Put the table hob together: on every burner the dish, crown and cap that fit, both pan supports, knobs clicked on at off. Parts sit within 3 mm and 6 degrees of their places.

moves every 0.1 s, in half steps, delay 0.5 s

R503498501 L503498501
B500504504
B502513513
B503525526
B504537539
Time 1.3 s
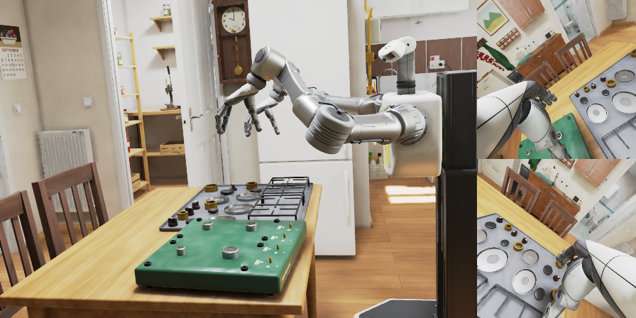C510 R519566753500600500402500522104t509490633i525612635m507613635r489613631e584543820 L497547644500600500598500478104t509510633i525388635m507387635r489387631e557543570

B505548549
B505557557
B505562563
B505564566
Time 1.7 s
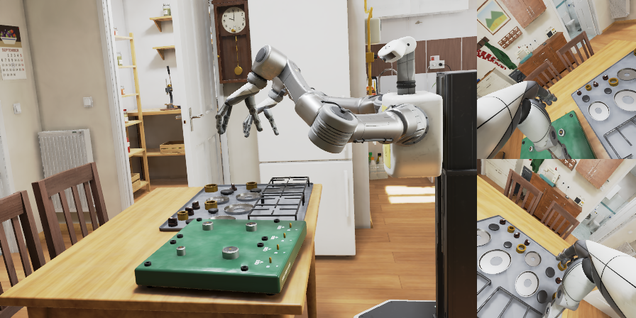C510 R515566744500600499402500518104t509490633i525612635m507613635r489613631e578543812 L498547634500600499598500482104t509510633i525388635m507387635r489387631e559543561

B505564567
B505561563
B505555557
B504546548
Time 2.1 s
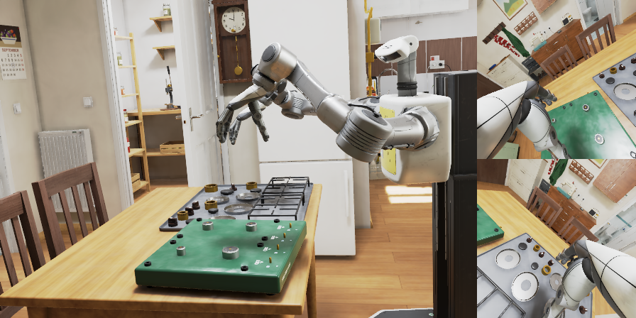C510 R502566696500600500400500501104t509490633i525612635m507613635r489613631e552543775 L502547584501600500600499498104t509510633i525388635m507387635r489387631e575543524

B503536537
B503524524
B502511512
hold
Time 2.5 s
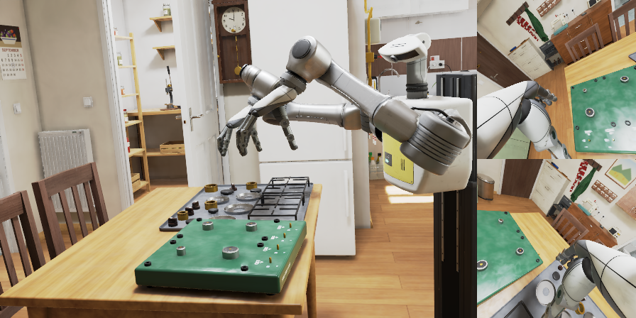C510 R497566647500600500401500485104t509490633i525612635m507613635r489613631e535543739 L516548537500600501599500515104t509510633i525388635m507387635r489387631e594543494

hold
hold
hold
hold
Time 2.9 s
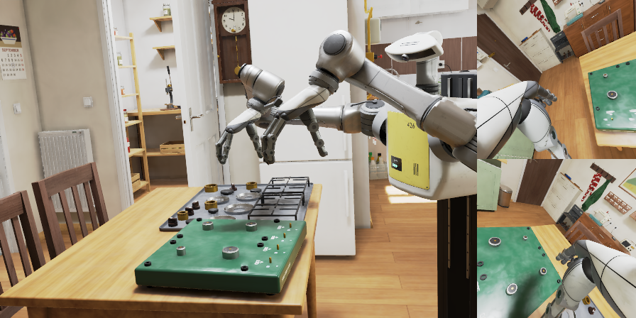C510 R497567619500600500403500475104t509490633i525612635m507613635r489613631e525543708 L526548511500600501597500524104t509510633i525388635m507387635r489387631e613543472

hold
hold
hold
Rt500497499i500505498m500502499
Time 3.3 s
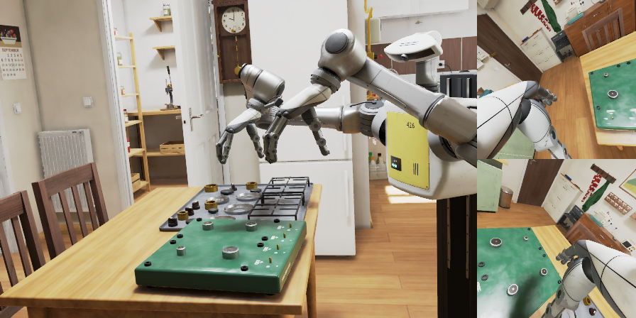C510 R497566619500600500403500475104t509490633i525612635m507613635r489613631e525543708 L527547512500600500597500525104t509510633i525388635m507387635r489387631e613543472

Rt499488495i500515492m500510495r500505497
Rt498478488i500523485m500520487r500515491
Rt498476484i500526479m500521484r500523484
Rt498483488i500514487m500518484r500522482
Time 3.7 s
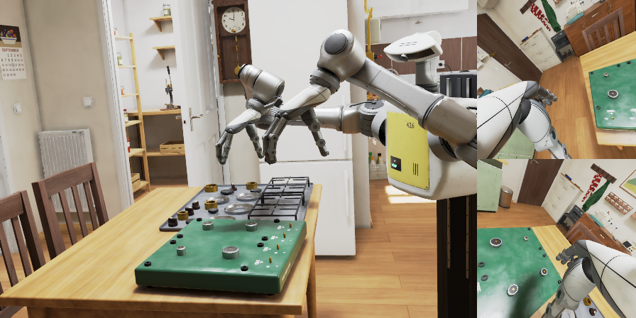C510 R497566619500600500403500475104t509490633i525612635m507613635r489613631e525543708 L527547512500600500597500524104t509510633i525388635m507387635r489387631e613543472

Ri500507492r500513488
Rt499487490i500502497m500506494r500508492
hold
Rt500499498r500502498
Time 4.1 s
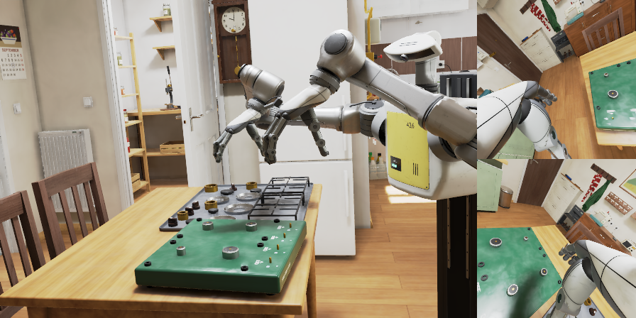C510 R497566619500600500403500475104t507477626i525635620m507631623r489628622e525543708 L527547512500600500597500524104t509510633i525388635m507387635r489387631e613543472

R500500500t500499499
R493506507502500499500e502496503
R481514519504502500500e508486516
R468524536506504499500e515474528
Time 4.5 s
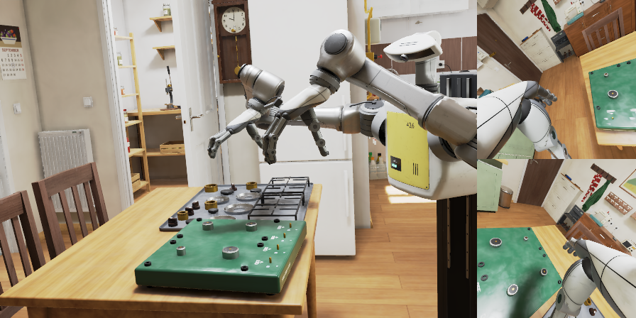C510 R497566619500600500403500475104t506461616i525642612m507642613r489643609e525543708 L527547512500600500597500524104t509510633i525388635m507387635r489387631e613543472

R455534553508506497500e521468538
R443540575508508497500e530466552
R436544601507512496500e538460557
R429546629505516497500e548458567
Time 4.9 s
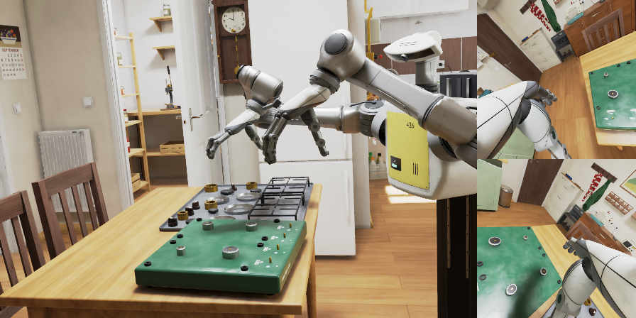C510 R495567620501600501403501475104t506461615i525643612m507642612r488643608e525543709 L527547512500600500597500524104t509510633i525388635m507387635r489387631e613543472

R427546656502520499500e556462571
R433544680500524500500e564464573
R441542701497528502500e570468572
R456536711496530505500e574472567
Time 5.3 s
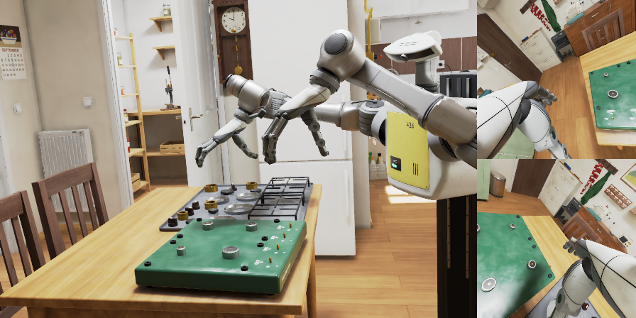C510 R484575634503600507402504480104t506461615i525643612m507642612r489643608e530536718 L527547512500600500597500524104t509510633i525388635m507387635r489387631e613543472

R474534716495530508500e578480565
R492530707496530509500e573488556
R506528692496528509500e567494548
R517522664496524509500e556498538
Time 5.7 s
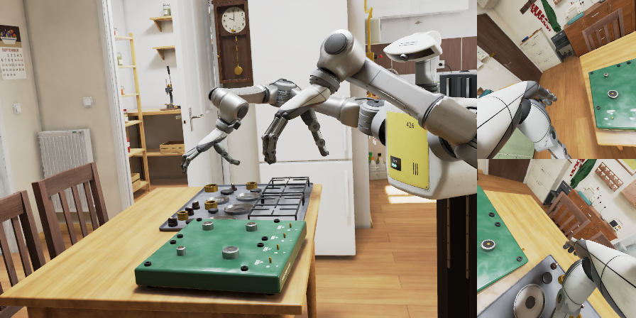C510 R467587674506600507400507498104t506461615i525643612m507642612r489643608e546525737 L527547512500600500597500524104t509510633i525388635m507387635r489387631e614543472

R520518631498520508500e543500528
R519514592499514506500e527502516
R513508551500508504500
R507500519
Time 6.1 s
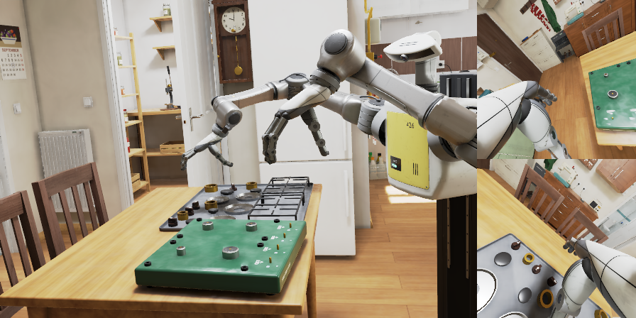C510 R463593713503600502402503517104t506461615i525643612m507642612r489643608e559522748 L527547512500600500597500524104t509510633i525388635m507387635r489387631e614543472

R504498502
hold
hold
hold
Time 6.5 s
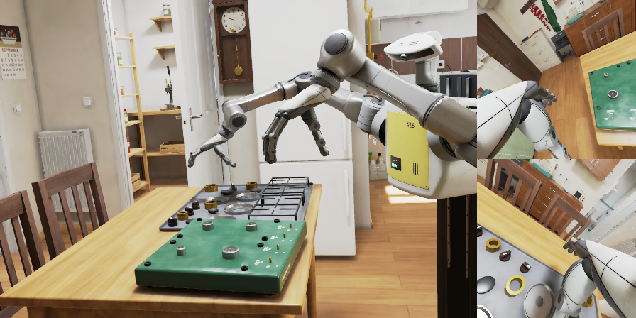C510 R466598739498600500405498530104t506461615i525643612m507642612r489643608e571522756 L527547512500600500597500524104t509510633i525388635m507387635r489387631e614543472

hold
R505494497
hold
R505496497 L503500498
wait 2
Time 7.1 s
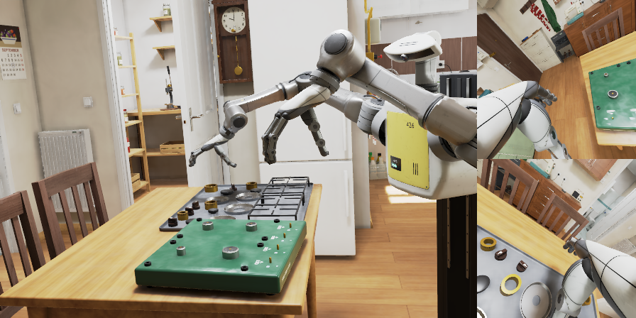C510 R466598739498600500405498530104t506461615i525643612m507642612r489643608e572522756 L527547512500600500597500524104t509510633i525388635m507387635r489387631e614543472

R503510498i500498501m500499501r500499501
R503526498t500502501i500495505m500496504r500496505
R502546499t501506504i500492508m500493508r500492508
R503562501t501508507i500490509m500490509r500490509
R504574500t501511509i500489509m500489509r500489509
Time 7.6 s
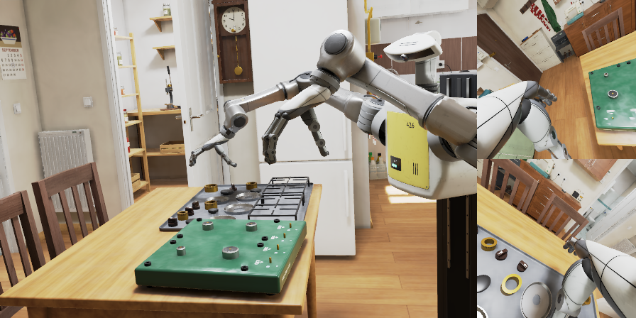C510 R466597739498600500405498530104t506461615i525643612m507642612r489643608e572522756 L527547512500600500597500524104t509510633i525388635m507387635r489387631e614543472

R506578499500500500500t501511507i500489508m500489508r500489508
R504566500t501511505i500489508m500489508r500489508
R504550500t501508504i500495504m500495504r500495504e470514486
R504530500t501505502i500496503m500495503r500496503e478506488
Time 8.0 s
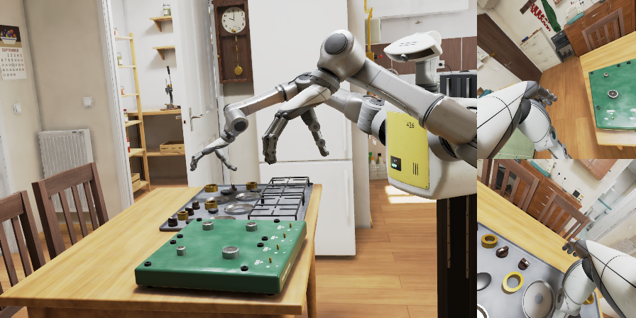C510 R466603739498600501405498530104t506463617i525638617m507639617r489639613e570523756 L527547512500600500597500524104t509510633i525388635m507387635r489387631e614543472

R503512498t500503501i500497502m500497502r500497502
R503504498t499494497i500496502m500498501
Rt499509503i500489504m500494502
Rt500499499i501500500m500499500
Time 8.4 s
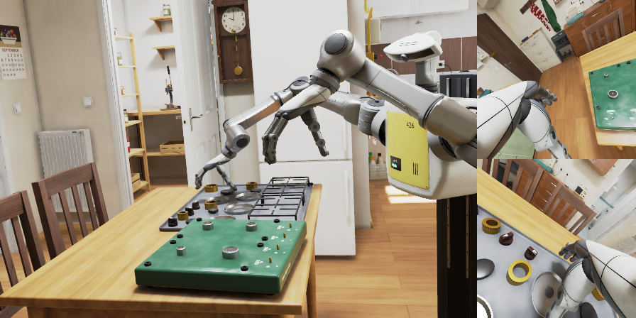C510 R466619739498600500405498530104t507477626i525624628m507625628r489625624e565527754 L527547512500600500597500524104t509510633i525388635m507387635r489387631e614543472

Rt500500499i500503499m500501500
Rt500498499
R503502501
R503506501
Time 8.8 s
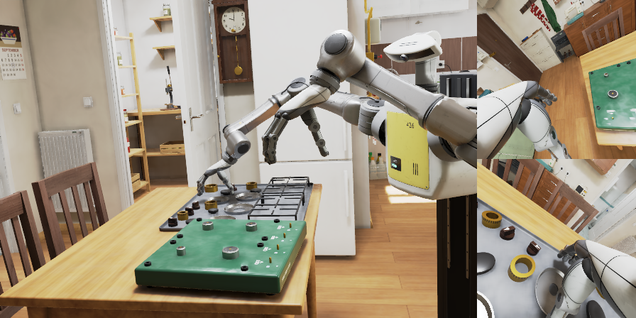C510 R467624739498600500405498530104t508480628i525618632m507620631r489620628e563527753 L527547512500600500597500524104t509510633i525388635m507387635r489387631e614543472

R504510500
R503510498
R503508498
R503508498
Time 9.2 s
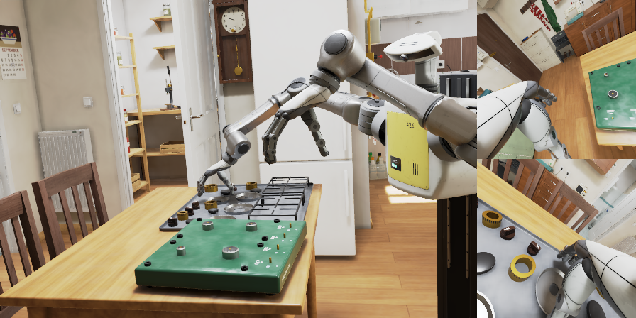C510 R467624739498600500405498530104t508482628i525619631m506619632r489620628e563527753 L527547512500600500597500524104t509510633i525388635m507387635r489387631e614543472

R503510498
R502510499
R502508499
R503508498
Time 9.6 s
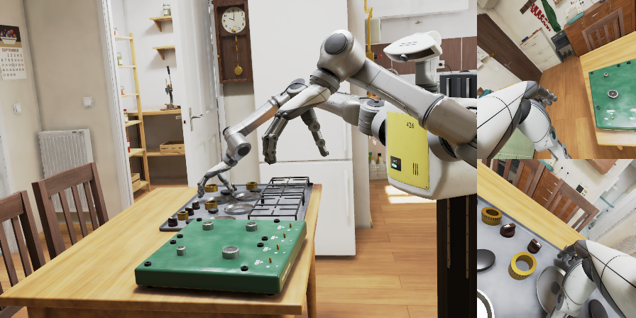C510 R467626740498600501405498530104t508483629i525619631m506619632r489620628e562528753 L527547512500600500597500524104t509510633i525388635m507387635r489387631e614543472

R503508498
R503510498
R502510499
R502510499
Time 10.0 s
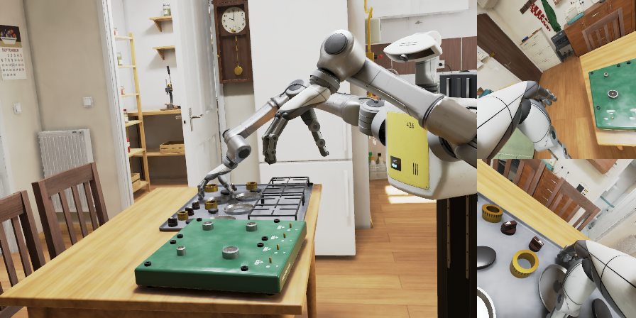C510 R467629740498600500405498530104t508483629i525619631m507619632r489620628e561529752 L527547512500600500597500524104t509510633i525388635m507387635r489387631e614543472

R503510498
R502498499500500500500
R503498498
hold
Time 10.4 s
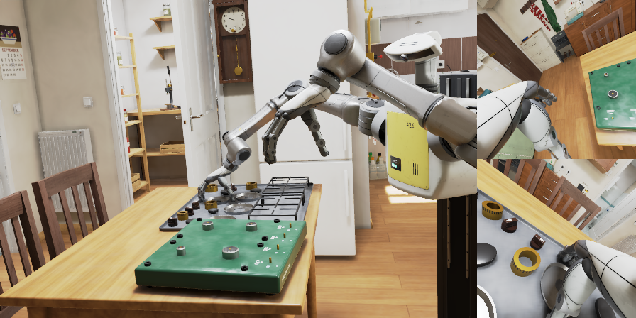C510 R467631740498600500405498530104t508483629i525619631m506619632r489620628e561530752 L527547512500600500597500524104t509510633i525388635m507387635r489387631e614543472

Rt500501501
hold
hold
R503496498t500502501i500498501m500498501r500499501
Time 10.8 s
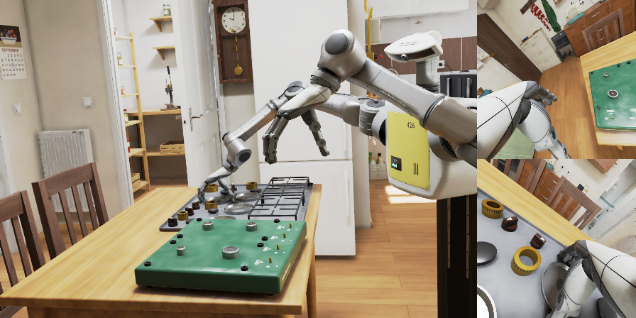C510 R466631740498600501405498530104t508483629i525619631m506620631r489620628e560530752 L527547512500600500597500524104t509510633i525388635m507387635r489387631e614543472

R503492498t501505503i500494503m500495503r500495503
Rt501505503m500495503
Rt501506503i500495503m500495503r500494502
Rt501506502i500496502m500495502r500494501
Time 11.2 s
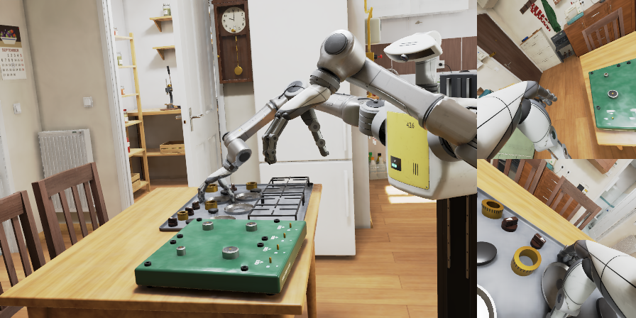C510 R467631740498600501405498530104t508483630i525619631m506620631r489620628e560530752 L527547512500600500597500524104t509510633i525388635m507387635r489387631e614543472

Rt500509503m500497501r500496501
Rt500525505i499488503m500492501
Rt501541503i499480504m500488501
R502500499t501538502i499482503m500488501r500497500
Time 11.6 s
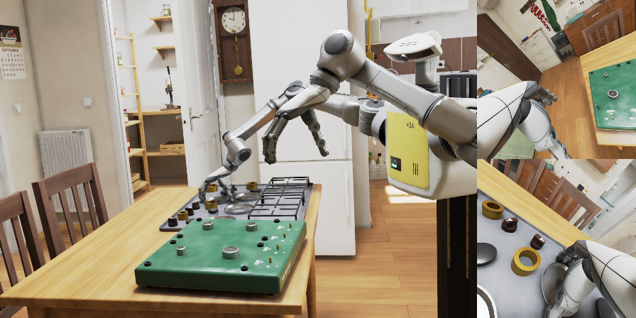C510 R467631740498600500405498530104t508488632i525614634m506615634r489615631e561530752 L527547512500600500597500524104t509510633i525388635m507387635r489387631e614543472

Rt500527500i500487502m500492500r500496500
Rt499516500i500492501m500494500r500496501
Rt499514500i499494501m500496500
Rt499516500i499494501m500495500
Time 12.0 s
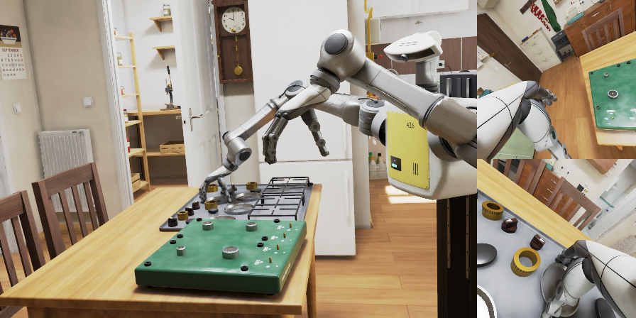C510 R467630739498600501405498530092t510500636i524605637m506610636r489611631e561530752 L527547512500600500597500524104t509510633i525388635m507387635r489387631e614543472

Rt499517500r500499500
Rt499518500
Rt499518500i500493500m500495500
Rt499518500
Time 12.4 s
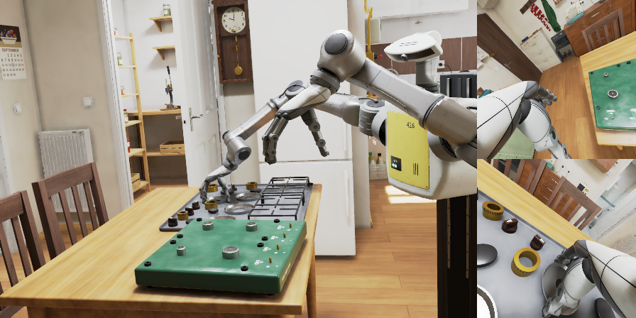C510 R467630739499600500405499530087t510502636i525602637m507608636r489609632e561530752 L527547512500600500597500524104t509510633i525388635m507387635r489387631e613543472

R502496499t499518500m500494500
R502490499t499519500i500493500m500493500r500498500
R500482500t499518500i499492501
R502474499t499518500i499491501m499491501
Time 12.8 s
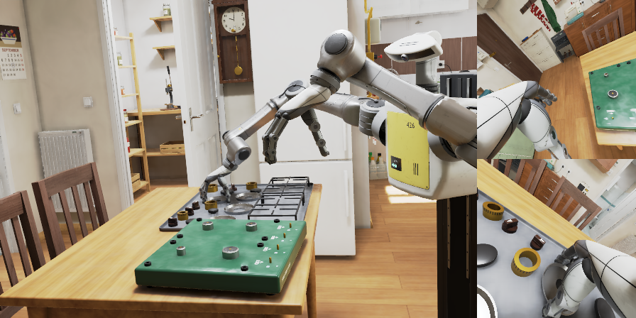C510 R467630739499600500405499530086t511502635i524602637m507607636r489609632e561530752 L527547512500600500597500524104t509510633i525388635m507387635r489387631e613543472

R503476498t499518500m499491500r500497500
R503482498t499518500
Rt499518500
Rt499518500r501496501
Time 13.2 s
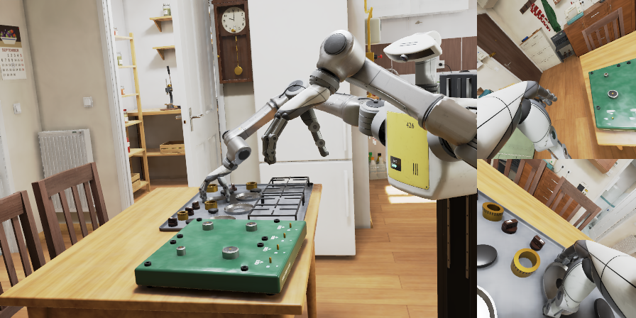C510 R467629739498600500405498530084t511504635i525602636m507607635r489609631e561529752 L527547512500600500597500524104t509510633i525388635m507387635r489387631e614543472

Rt499518500
Rt499518500m500492500
Rt499518500r501497500
Rt498518500
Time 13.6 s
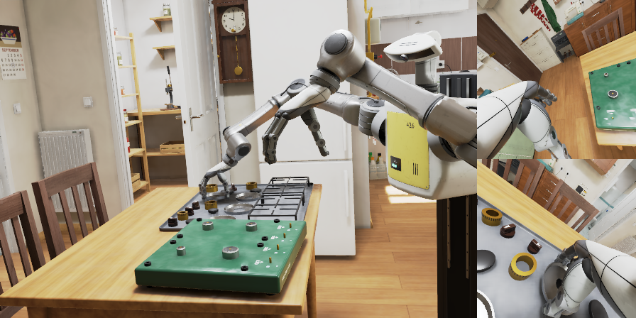C510 R467625740498600500405498530084t511504635i524601637m506607635r489608631e563528753 L527547512500600500597500524104t509510633i525388635m507387635r489387631e614543472

Rt498518500
Rt498518500
Rt498518500
Rt498518500r500496501
Rt498518500
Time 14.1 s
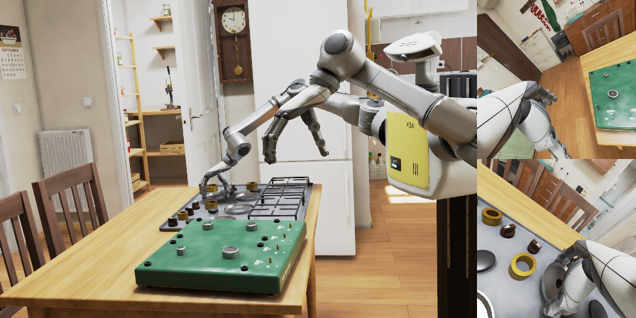C510 R467625740498600500405498530084t511504635i524601637m507607635r489608631e563528753 L527547512500600500597500524104t509510633i525388635m507387635r489387631e614543472

Rt498518500
R503490498502500499500t498518500i500492501r500497500 L505500492500498500500
R503478493t498518500 L511500484500496500500
R501464478t498518500 L518498468500494500500
R500452458500498500500t498518500r501496501 L525498454500490500500
R498448436500496500500t498518500 L532500438500484500500
R495450416501494502500t498518500 L540500428501482502500
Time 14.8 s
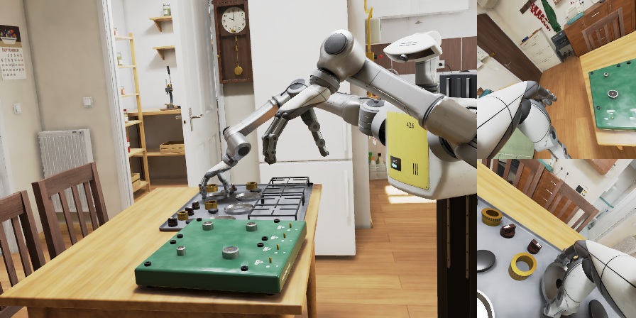C510 R467625740498600501405498530084t511504635i524601637m507607635r489608631e563528753 L527547512500600500597500525104t509510633i525388635m507387635r489387631e614543472

R493454401503492501500t498518500r500497501e468480471 L548500421500480500500
R493458394502492499500t498519499e459480464 L552500421500480500500
R492464392502492499500t498518499e457482461 L552500425500480500500
R493470394502492499500t497518500r501498500e452488457 L556498427500480500500
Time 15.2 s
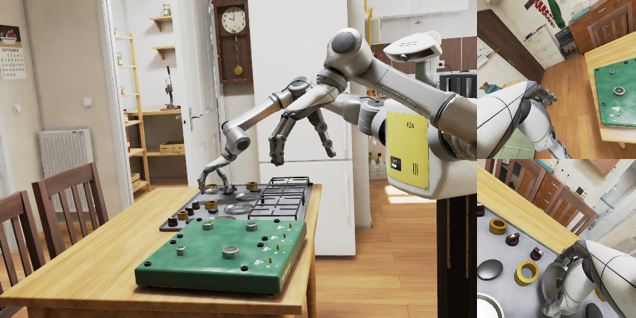C510 R466617732498600501404498529084t511504635i525601637m507607635r489608631e564525753 L531547502501600500595499532104t509510633i525388635m507387635r489387631e622542469

R493472394500492500500t497518500e452486452 L560498430500480500500
R495474393500492500500t497518500 L563500430500480500500
R494476391503492501500t497518500r500497500 L566500431500478500500
R494478391503492501500t497518500 L568500435498478501500
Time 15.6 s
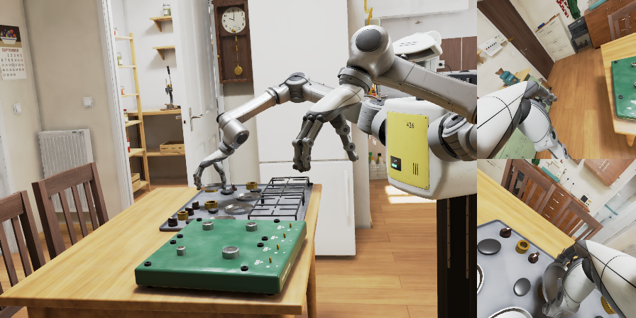C510 R465608710498600502403497523084t511504634i525601637m507607635r489608632e558521747 L541547486500600501589500546104t509510633i525388635m507387635r489387631e639537467

R493480389501492502500t497518500 L569500441497480499500e584386568
R494482391500492500500t497518500r500496501 L569498448500482500500
R494484391500492500500t497518500e451492425 L559500454501484502500
R493484389501492502500t497518500 L547502462500488500500
